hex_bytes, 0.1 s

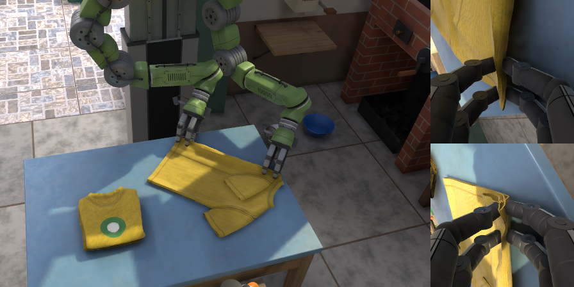R -19 1070 1142, -29 67 -68, 27 74 62, 0, tips 17 -6 147, 18 10 146, -18 10 147, -18 -6 148. L 272 1070 1015, -30 67 -68, 27 74 62, 0, tips 19 5 147, 18 -11 147, -18 -7 148, -18 10 147. Base. Camera 1096, 6 68 73, 100 -8 0

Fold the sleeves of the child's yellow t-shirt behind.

800800800800800800FFF80071A88D8009008C08009008CD8006F38DA8087F8804800800800FFF80D8E688D80070D8CD8006F38DA8009008CD800800800
